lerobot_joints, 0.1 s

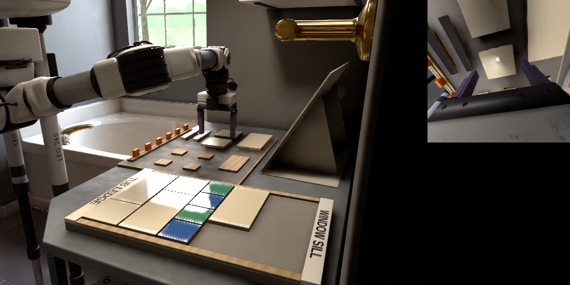R joints -15 105 -90 92 -75 89 5, 491 481 55, 0 0 -100, 98 22 0, 94. Torso joints 534. Base. Camera 1070 -339 339, -56 77 -30, 81 58 0
{"j1.pos": -15.4, "j2.pos": 104.6, "j3.pos": -90.4, "j4.pos": 92.2, "j5.pos": -75.3, "j6.pos": 88.9, "j7.pos": 5.0, "grip.pos": 85, "t1.pos": 534.0, "forward.pos": 0.0, "left.pos": 0.0, "turn_left.pos": 0.0}

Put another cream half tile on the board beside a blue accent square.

{"j1.pos": -15.3, "j2.pos": 104.5, "j3.pos": -90.5, "j4.pos": 92.3, "j5.pos": -75.4, "j6.pos": 88.7, "j7.pos": 5.0, "grip.pos": 85, "t1.pos": 533.9, "forward.pos": -0.1, "left.pos": 0.0, "turn_left.pos": 0.0}
